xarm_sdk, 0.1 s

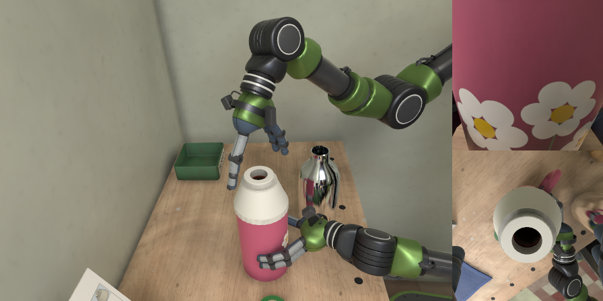R 633 207 299, 0 0 -100, -49 -87 0, 126, tips 0 -75 146, 12 74 147, -12 74 147. L 630 207 79, 97 18 -18, 18 -98 0, 104, tips 0 59 146, 12 -62 147, -12 -62 147. Camera 507 735 686, 28 -79 -54, -96 -26 -11
right.set_servo_cartesian([632.7, 207.0, 298.7, -179.8, 0.1, -29.3])
right.set_gripper_position(850)
right.move_thumb(0.0, -74.9, 145.7)
right.move_index(11.5, 74.3, 146.9)
right.move_middle(-11.5, 74.0, 146.8)
left.set_servo_cartesian([629.6, 207.2, 79.0, -179.9, -79.8, 10.4])
left.set_gripper_position(701)
left.move_thumb(0.0, 59.4, 145.8)
left.move_index(11.5, -61.6, 146.9)
left.move_middle(-11.5, -61.7, 146.9)

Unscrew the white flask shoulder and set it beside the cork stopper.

right.set_servo_cartesian([632.0, 207.8, 290.7, -179.9, 0.1, -30.8])
right.move_thumb(0.0, -74.9, 145.8)
right.move_index(11.5, 74.4, 147.0)
right.move_middle(-11.5, 73.5, 147.1)
left.set_servo_cartesian([629.6, 207.4, 78.2, -180.3, -79.7, 10.9])
left.set_gripper_position(603)
left.move_thumb(0.0, 14.2, 141.9)
left.move_index(11.5, -23.6, 146.3)
left.move_middle(-11.5, -23.7, 146.3)
